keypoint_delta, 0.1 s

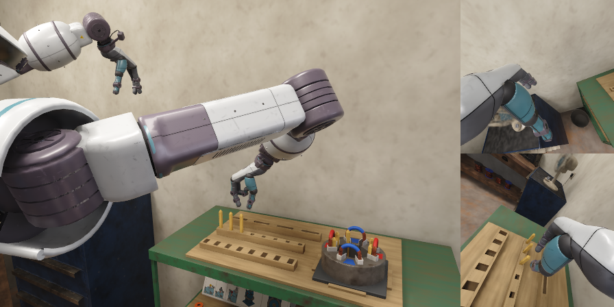R 41 425 1110, 0 100 0, -81 0 59, 12, tips 21 35 153, 23 81 155, 9 54 93. L -414 -10 1266, 0 100 0, -30 0 -95, 119, tips 21 14 152, 30 -130 154, 6 -130 154. Base. Camera 582, -1 20 98, 100 3 0

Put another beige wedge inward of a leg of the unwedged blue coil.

R493511504503500499495500504t500500500i500500500m500500500 L500500499 B500500500
